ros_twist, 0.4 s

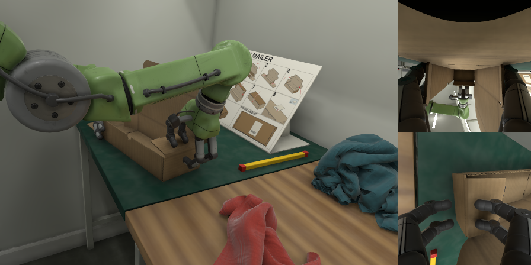R 491 -171 63, 0 41 -91, -1 91 41, 33, tips 18 -26 131, 18 23 129, -18 25 129, -18 -26 131. L 485 122 27, 2 -89 -45, 100 2 0, 126, tips 18 73 148, 18 -70 148, -18 -69 148, -18 73 147. Base. Camera 77 -632 371, 65 66 -38, 73 -67 9

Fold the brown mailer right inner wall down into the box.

right_twist: {linear: {x: 0.001, y: 0.041, z: -0.016}, angular: {x: -0.12, y: -0.13, z: -0.06}}
right_gripper: {position: 0.039}
right_thumb: {thumb_x: 0.000, thumb_y: 0.000, thumb_z: 0.000}
right_index: {index_x: 0.000, index_y: 0.007, index_z: 0.003}
right_middle: {middle_x: 0.000, middle_y: 0.001, middle_z: 0.003}
right_ring: {ring_x: 0.000, ring_y: 0.000, ring_z: 0.000}
left_twist: {linear: {x: 0.000, y: 0.000, z: 0.000}, angular: {x: 0.00, y: 0.00, z: 0.00}}
left_gripper: {position: 0.126}
left_thumb: {thumb_x: 0.000, thumb_y: 0.000, thumb_z: 0.000}
left_index: {index_x: 0.000, index_y: 0.000, index_z: 0.000}
left_middle: {middle_x: 0.000, middle_y: 0.005, middle_z: 0.000}
left_ring: {ring_x: 0.000, ring_y: 0.000, ring_z: 0.000}
cmd_vel: {linear: {x: 0.000, y: 0.000}, angular: {z: 0.000}}
